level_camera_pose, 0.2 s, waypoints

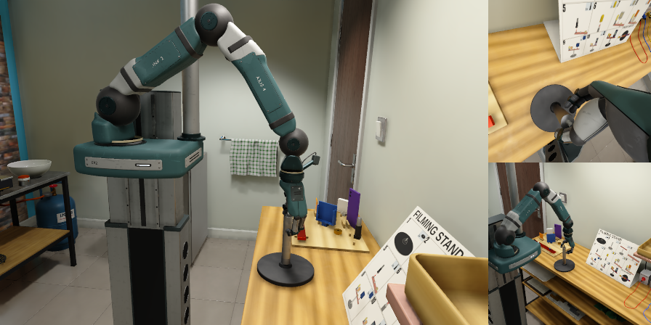R 136 348 816, -16 80 58, 20 60 -77, 43, tips 14 17 124, 24 75 125, 7 75 125. Base. Camera 511, 0 21 98, 100 -2 0
R534587454484580558520560423043t500500500i500500500m500500500 B500500500

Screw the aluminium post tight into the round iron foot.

R535587454458580543556560443043
